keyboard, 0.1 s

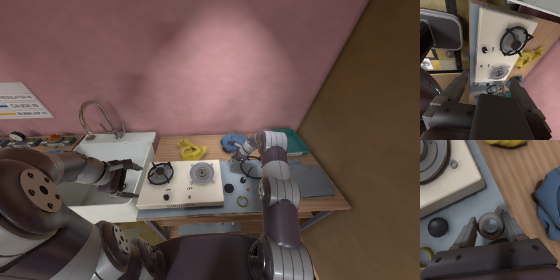R 153 743 568, -41 91 9, 21 -1 98, 57. L -287 492 279, 30 90 31, -8 -30 95, 94. Base. Camera 823, 0 69 72, 100 0 0

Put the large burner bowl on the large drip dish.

R> a20 r16 s8 e3 x4
